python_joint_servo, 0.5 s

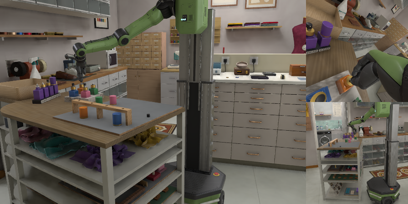R joints 36 44 33 -93 105, 373 -655 1009, -3 4 -100, -77 -63 0, 5, tips 16 35 124, 24 53 125, 7 57 126, -10 38 62. Torso joints 910. Base. Camera 1752 479 1260, -89 -39 -24, -40 92 -2
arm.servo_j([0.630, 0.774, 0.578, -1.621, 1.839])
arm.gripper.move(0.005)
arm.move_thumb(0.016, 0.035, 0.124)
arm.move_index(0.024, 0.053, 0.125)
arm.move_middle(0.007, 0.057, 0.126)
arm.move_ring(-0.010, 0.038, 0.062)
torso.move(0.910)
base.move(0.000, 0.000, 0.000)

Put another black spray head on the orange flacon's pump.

arm.servo_j([0.634, 0.769, 0.553, -1.598, 1.842])
arm.gripper.move(0.000)
arm.move_thumb(0.017, 0.052, 0.118)
arm.move_index(0.022, 0.047, 0.122)
arm.move_middle(0.006, 0.046, 0.120)
